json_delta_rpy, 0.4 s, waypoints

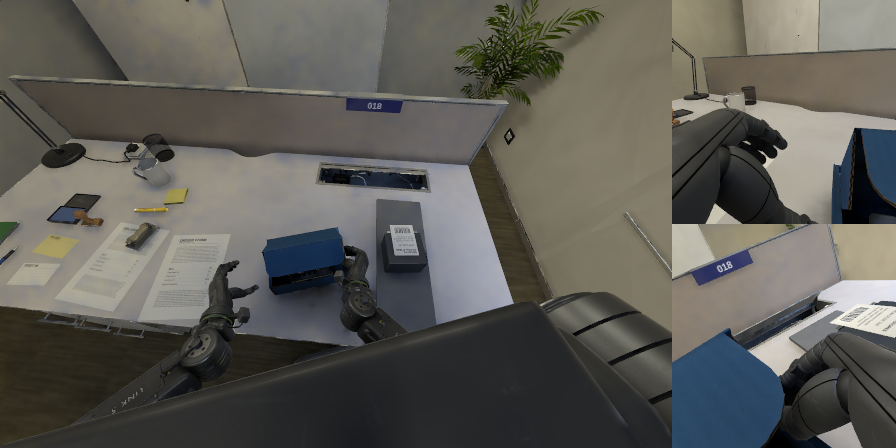R 410 -109 858, 80 38 -47, 44 -90 1, 1, tips 13 31 104, 18 46 106, 4 44 105, -10 49 102, -23 40 92. L 379 166 901, 55 -46 -69, -80 -52 -29, 69, tips 12 2 104, 18 -80 106, 3 -80 105, -11 -81 103, -23 -79 90. Base. Camera 119 -16 1459, 54 -13 -83, -23 -97 0

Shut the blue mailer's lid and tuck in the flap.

{"right": {"position": {"x": 0.2, "y": 1.2, "z": -0.9}, "rotation": {"roll": 0.2, "pitch": 0.1, "yaw": 0.4}, "grip": 0.00, "thumb": {"thumb_x": 0.5, "thumb_y": 6.9, "thumb_z": -2.0}, "index": {"index_x": -0.7, "index_y": -8.5, "index_z": -3.1}, "middle": {"middle_x": 0.4, "middle_y": -3.7, "middle_z": -1.7}, "ring": {"ring_x": 0.0, "ring_y": -0.1, "ring_z": 0.0}, "little": {"little_x": 0.1, "little_y": 0.3, "little_z": 0.0}}, "left": {"position": {"x": 13.3, "y": -18.9, "z": 47.8}, "rotation": {"roll": 14.1, "pitch": 2.7, "yaw": -13.8}, "grip": 0.87, "thumb": {"thumb_x": 0.1, "thumb_y": 0.6, "thumb_z": 0.0}, "index": {"index_x": 0.0, "index_y": -0.4, "index_z": -0.1}, "middle": {"middle_x": 0.1, "middle_y": -0.7, "middle_z": 0.0}, "ring": {"ring_x": -0.1, "ring_y": -0.9, "ring_z": -0.1}, "little": {"little_x": 0.0, "little_y": -2.3, "little_z": -0.8}}}
